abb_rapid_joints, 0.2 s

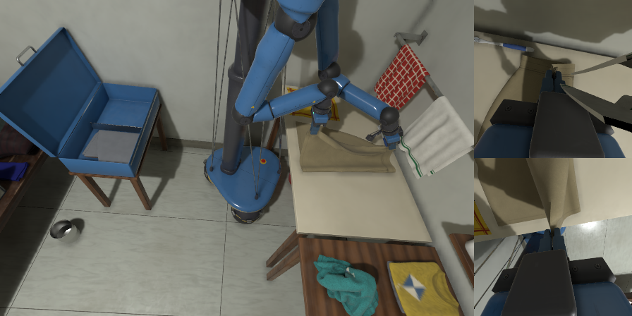R joints -32 -22 139 -2 -110 9, 279 -102 469, 13 5 -99, 38 -93 0, 7. L joints -23 22 70 -27 -68 50, 654 70 401, 55 22 -81, 38 -93 0, 6. Torso joints 763. Base. Camera 194 -918 1215, -17 56 -81, 90 42 10
T_ROB_R: MoveAbsJ [-31.6,-21.8,139.4,-1.7,-109.7,8.7], vmax, fine, tool0;
T_ROB_R: g_MoveTo 7.1;
T_ROB_L: MoveAbsJ [-23.2,22.4,69.9,-26.9,-67.5,50.3], vmax, fine, tool0;
T_ROB_L: g_MoveTo 6.1;
Set_torso [762.8];
Set_base [0.0,0.0,0.0];

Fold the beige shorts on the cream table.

T_ROB_R: MoveAbsJ [-32.6,-21.8,139.6,-1.9,-109.9,9.5], vmax, fine, tool0;
T_ROB_R: g_MoveTo 6.8;
T_ROB_L: MoveAbsJ [-23.0,21.9,70.9,-26.7,-67.7,50.1], vmax, fine, tool0;
T_ROB_L: g_MoveTo 6.0;
Set_base [0.7,-1.2,0.0];
